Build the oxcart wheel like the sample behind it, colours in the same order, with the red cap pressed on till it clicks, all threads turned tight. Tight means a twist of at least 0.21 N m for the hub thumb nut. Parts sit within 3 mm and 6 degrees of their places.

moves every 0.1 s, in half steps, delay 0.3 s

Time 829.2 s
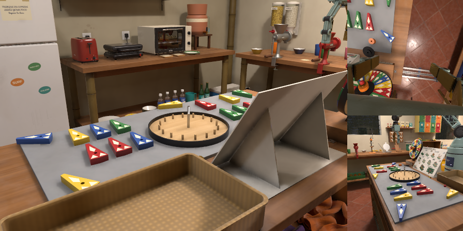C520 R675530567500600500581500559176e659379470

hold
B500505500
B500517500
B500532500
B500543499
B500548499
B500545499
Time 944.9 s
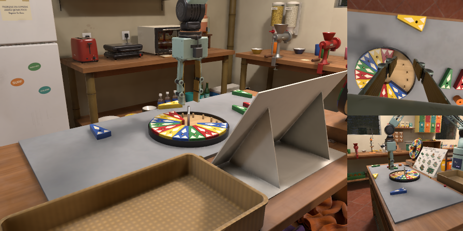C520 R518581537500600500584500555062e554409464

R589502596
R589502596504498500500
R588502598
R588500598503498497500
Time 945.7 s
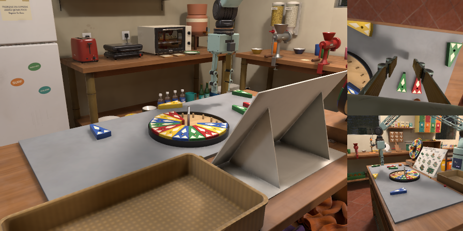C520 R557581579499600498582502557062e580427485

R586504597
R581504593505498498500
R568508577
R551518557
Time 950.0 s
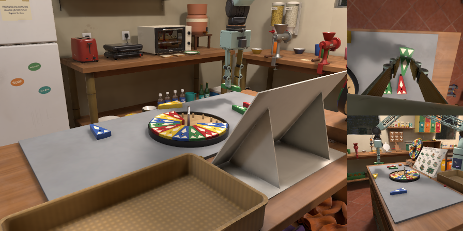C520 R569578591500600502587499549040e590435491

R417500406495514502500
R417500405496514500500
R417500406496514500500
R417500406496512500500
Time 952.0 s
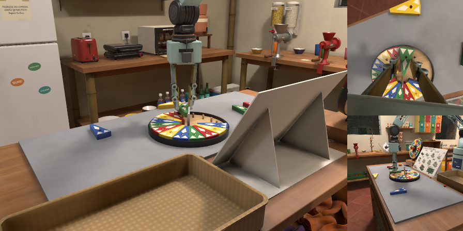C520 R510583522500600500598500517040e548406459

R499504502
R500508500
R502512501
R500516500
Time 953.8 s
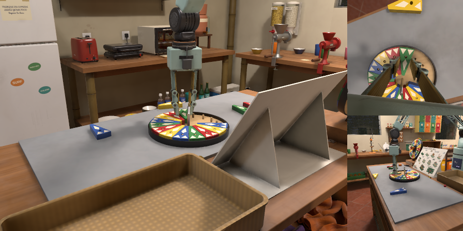C520 R510589522500600500598500517040e547410461

hold
R500498500
R500490500
R498480499
R493466497500498500500
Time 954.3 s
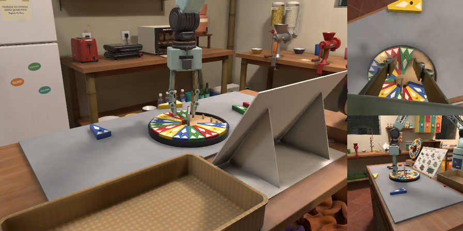C520 R510589522500600500598500517062e547410461

R481462493498496499500
R454472481498492499500
R424488474500486500500
R401500463500482500500
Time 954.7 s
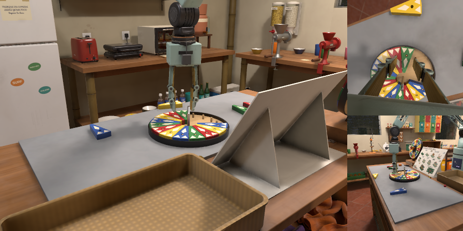C520 R509584522500600501598500518062e547407459

R388502457500480500500
R381500457500478500500
R380500454500478500500
R380500454499478502500
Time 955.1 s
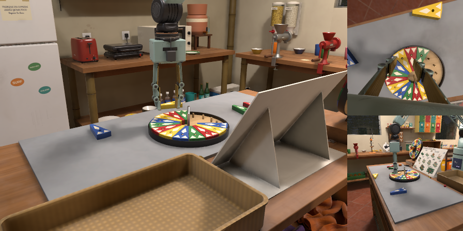C520 R492581515500600500596500529062e539407453

R380502456501478503500
R381502457500478504500
R380502454499478504500
R385500459499478504500
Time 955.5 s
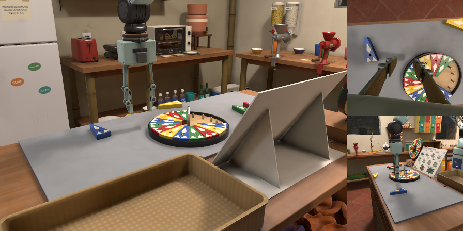C520 R465581505501600500590499544062e524412445

R397504461500480504500
R423510471500486504500
R449518482500492504500
R474522494500496504500
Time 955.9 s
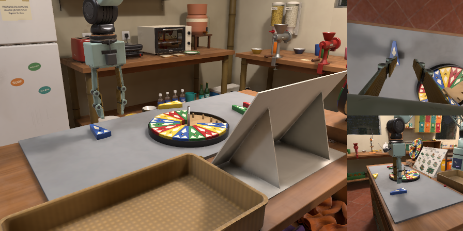C520 R440581496502600500581499559062e510420437

R492518499
hold
R502502501499500502500
hold
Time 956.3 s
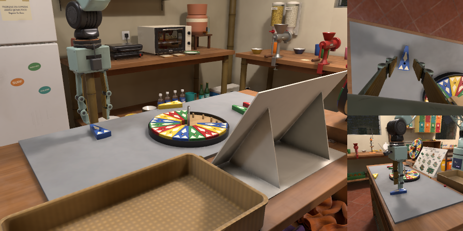C520 R430585492501600500577499563062e503427434

hold
R500504500
R500508500
R500516500
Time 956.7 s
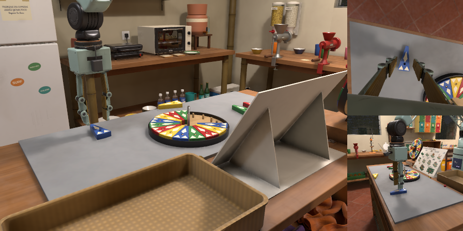C520 R430585492500600500577500563062e503427434

R500524500
R500528500
R500528500
R500518500
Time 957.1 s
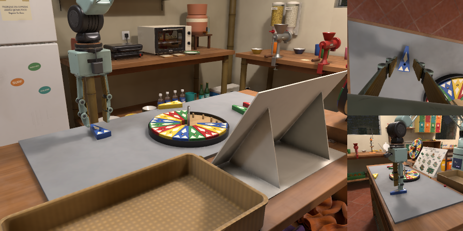C520 R430588492500600500577500563062e502428435

R500510500
hold
R500502500500500500466
hold
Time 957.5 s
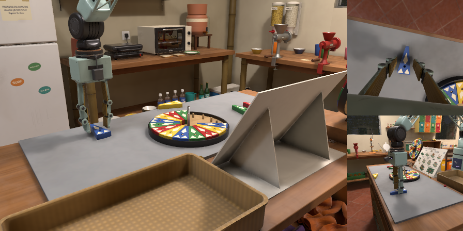C520 R430593492500600500577500563062e501432436

hold
hold
hold
hold
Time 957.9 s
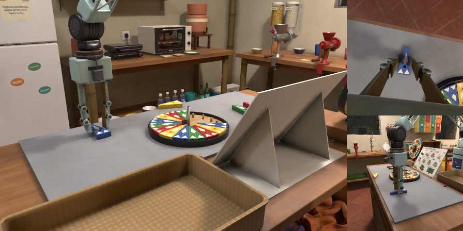C520 R430593492500600500577500563047e501432436

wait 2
R500492500
R502480501
R506460502500496500500
R516444504500490500500
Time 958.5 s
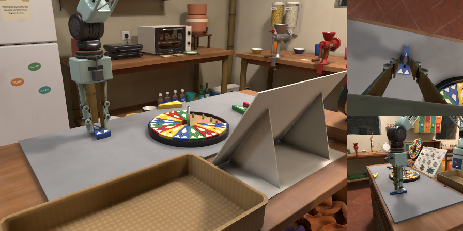C520 R430593492500600500577500563040e501432436

R537440510498474499500
R559448519498458499500
R580470527498444499500
R591488530499436497500
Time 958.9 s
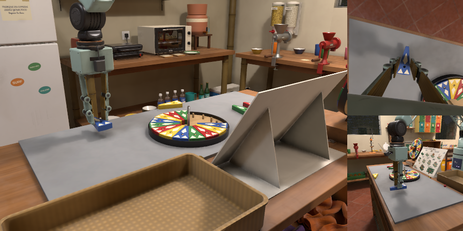C520 R433584493499600501573500568040e504426435

R594498533499432497500
R593500533500432496500
R593500531501432496500
R593500531501434498500
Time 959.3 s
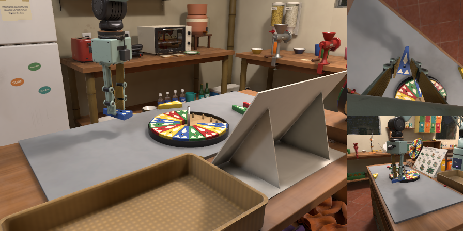C520 R450578499499600500537500593040e514415438

R593500531501434498500
R593498531499432497500
R593500531500432496500
R593500531501434496500
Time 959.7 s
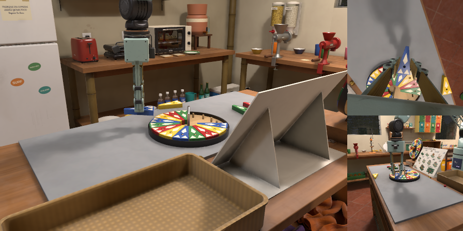C520 R471578506498600500487499599040e525409444

R593500531501434498500
R593500531501432498500
R593500531500432496500
R590500529500436496500
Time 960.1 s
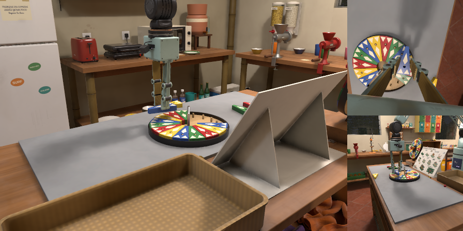C520 R491578512499600500440499580040e537405450

R582498526501440498500
R563500521501454498500
R540502514501470498500
R519514507501486496500
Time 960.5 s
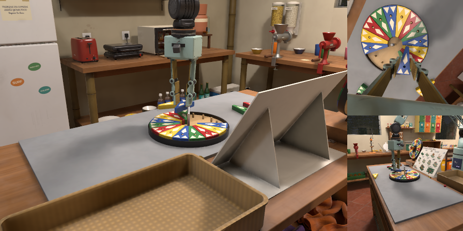C520 R511578519499600500409499541040e549402455

R506524502
R500524500501500498500
R498516499
hold
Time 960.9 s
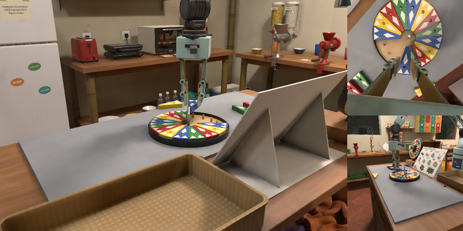C520 R519580522499600500402500522040e554401458

R500502500
hold
hold
R500502500
